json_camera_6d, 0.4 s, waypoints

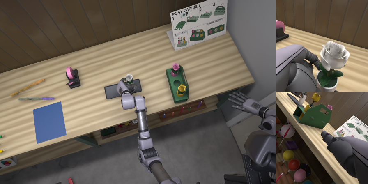R 623 102 1288, -11 16 98, -71 -70 3, 28, tips 56 104 74, 30 140 101, 5 153 102, -20 144 98, -44 120 89. L -55 -61 1363, 43 -28 86, 83 50 -25, 23, tips 14 -19 124, 23 -71 125, 5 -44 71, -11 -40 63, -27 -38 56. Base. Camera 2144, -8 -34 -94
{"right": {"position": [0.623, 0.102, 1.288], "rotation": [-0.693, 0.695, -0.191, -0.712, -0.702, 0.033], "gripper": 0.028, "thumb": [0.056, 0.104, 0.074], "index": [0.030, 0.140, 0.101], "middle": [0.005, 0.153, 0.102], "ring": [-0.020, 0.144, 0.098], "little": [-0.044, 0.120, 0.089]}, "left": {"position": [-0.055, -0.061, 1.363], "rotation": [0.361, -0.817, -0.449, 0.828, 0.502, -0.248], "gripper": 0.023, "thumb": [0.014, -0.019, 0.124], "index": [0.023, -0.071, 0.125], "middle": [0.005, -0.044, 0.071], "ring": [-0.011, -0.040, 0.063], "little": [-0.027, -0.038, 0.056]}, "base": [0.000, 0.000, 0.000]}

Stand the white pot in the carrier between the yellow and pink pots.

{"right": {"position": [0.623, 0.101, 1.288], "rotation": [-0.692, 0.695, -0.195, -0.713, -0.701, 0.034], "gripper": 0.027, "thumb": [0.056, 0.104, 0.074], "index": [0.030, 0.143, 0.097], "middle": [0.005, 0.153, 0.102], "ring": [-0.020, 0.145, 0.097], "little": [-0.045, 0.122, 0.085]}, "left": {"position": [-0.018, -0.075, 1.322], "rotation": [0.438, -0.763, -0.475, 0.750, 0.602, -0.276], "gripper": 0.009, "thumb": [0.016, -0.032, 0.122], "index": [0.022, -0.056, 0.121], "middle": [0.005, -0.044, 0.066], "ring": [-0.011, -0.040, 0.058], "little": [-0.027, -0.039, 0.053]}, "base": [0.000, 0.000, 0.000]}
